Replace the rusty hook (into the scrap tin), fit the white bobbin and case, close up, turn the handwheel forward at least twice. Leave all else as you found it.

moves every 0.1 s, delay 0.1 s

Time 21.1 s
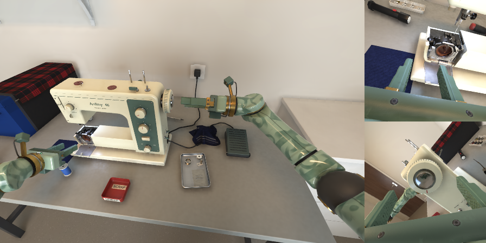C539 R501573366401500515512561579105e583583292 L391618360514543589599500485045e379591239 E496539

L498504515500500501500
L497505519
L497504517
L498502514
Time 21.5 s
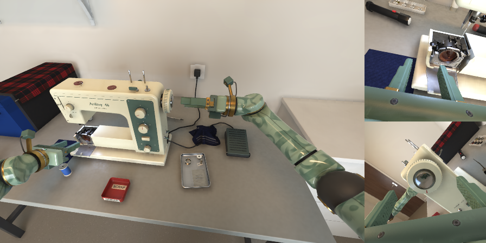C539 R501573366401500515512561579105e583583292 L390620366513543589599501485045e381591244 E496539

L500501510
L500500507
L498499504
L497499502
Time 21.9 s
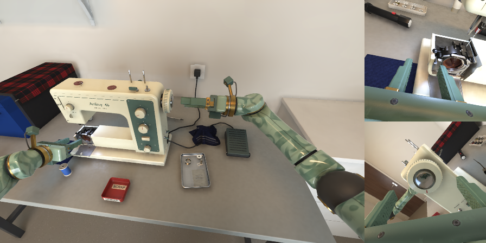C539 R501573366401500515512561579105e583583292 L390620371513543589599501485045e383591249 E496539

L495500501
L494499500
L493499500
L491499500
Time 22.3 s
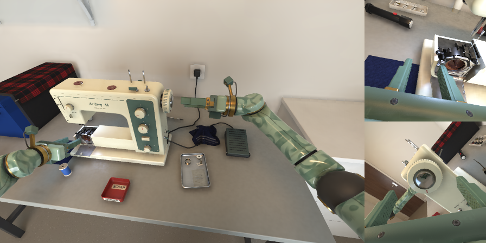C539 R501573366401500515512561579105e583583292 L388620371514543589599500484046e382590250 E496539

R500499499 L491499500
hold
L492499501
hold
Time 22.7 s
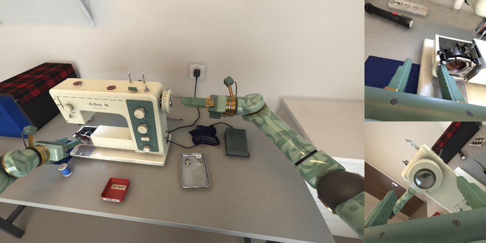C539 R501573366401500515512561579105e583583292 L387620371515543589599500483047e382589250 E496539

hold
L493499499
L494499497
L495499494
L498498491500498501487
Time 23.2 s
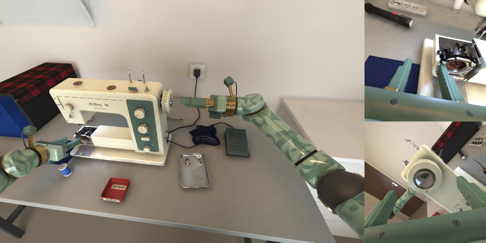C539 R501573366401500515512561579105e583583292 L387620371515543589599500483046e381589249 E496539

L505497484
L511495478501500500487
L517496480502500500500
L522497485504500499489
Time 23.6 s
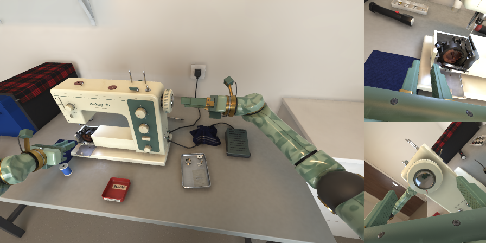C539 R501573366401500515512561579105e583583292 L389619365513543589599501485020e380590243 E496539

L526498490506500499500
L525497494506500499500
L517498497504500499500
hold
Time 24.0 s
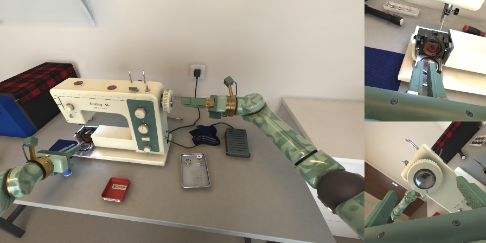C539 R501573366401500515512561579105e583583292 L399618360514536592599501485009e384597237 E496539

hold
hold
L502501507499500501500e500497509
L503502515497499501500
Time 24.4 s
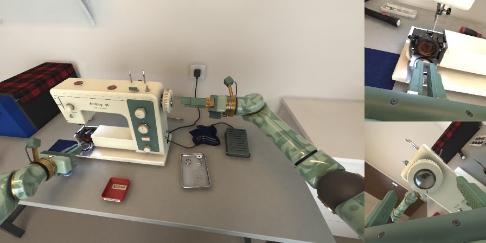C539 R501573366401500515512561579105e583583292 L400618360514535593599501485009e385598236 E496539

L502503519496499501500
L502503517497499500500
L502502514
L502501511502500500500
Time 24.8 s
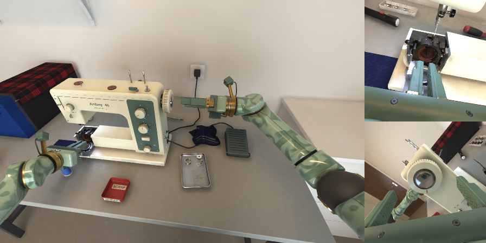C539 R501573366401500515512561579105e583583292 L401620367513539591599501486009e387598244 E496539

L501499509504500500500
L501499507504500499500
L500499505503500499500
L500499503502500500500
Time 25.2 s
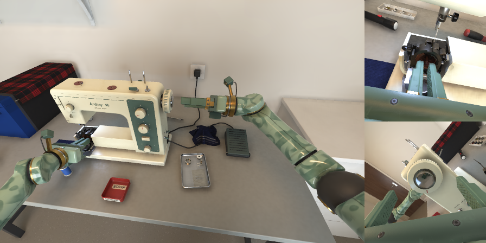C539 R501573366401500515512561579105e583583292 L402620371513535593599501486009e389598248 E496539

hold
hold
hold
hold
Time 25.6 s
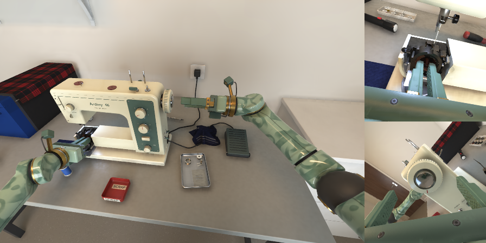C539 R501573366401500515512561579105e583583292 L402620372513534593599501486009e390598248 E496539

L501500500
hold
hold
L501500501
L502500501
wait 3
L501500501500500500491
hold
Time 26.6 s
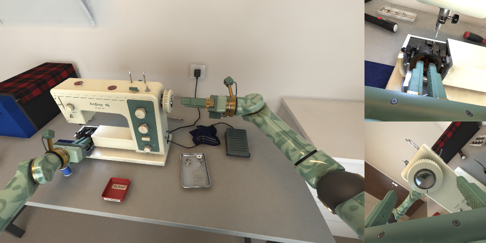C539 R501573366401500515512561579105e583583292 L402620372512534593599501486009e390599248 E496539

hold
hold
L501499499
L501499498
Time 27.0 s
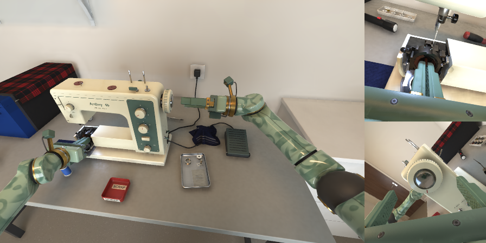C539 R501573366401500515512561579105e583583292 L402620372512534593599501487002e391599248 E496539

L500500496
L500499494499501500500
L499499491497501500500
L499498489495500501500
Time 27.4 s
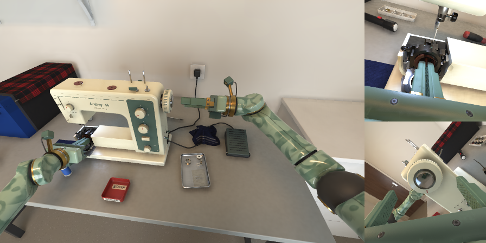C539 R501573366401500515512561579105e583583292 L402620371513534593599501486002e390599247 E496539

L498497487
L499495487500500500500
L499494489503500500500
L499496491503500500500
